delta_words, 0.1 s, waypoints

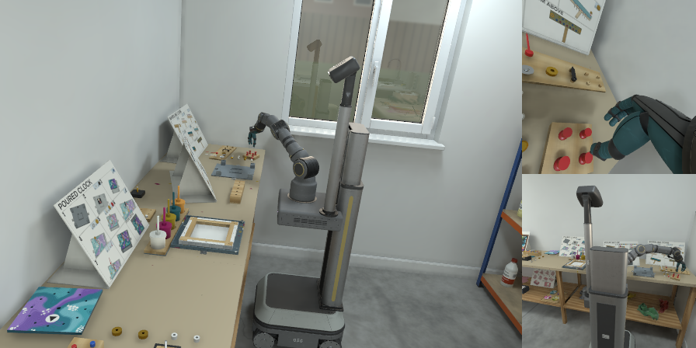R 10 722 2531, 0 100 0, -44 0 90, 41, tips 12 12 105, 18 66 105, 3 66 106. Base. Camera 1625, 3 34 94, 100 -9 0

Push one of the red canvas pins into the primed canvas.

R down 2 near 2 close 2t500503500i500497500m500497500 B500500500
